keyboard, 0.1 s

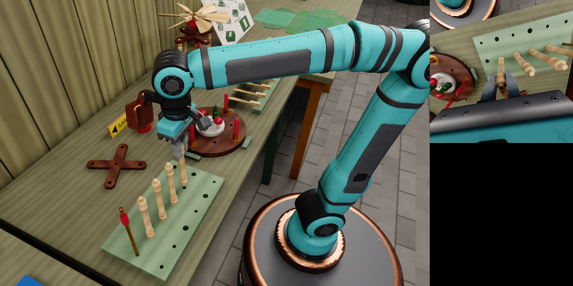R -90 560 570, 0 100 0, -43 0 -90, 20. Camera 742, 0 68 73, 100 0 0

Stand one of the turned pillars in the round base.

> r1 x11
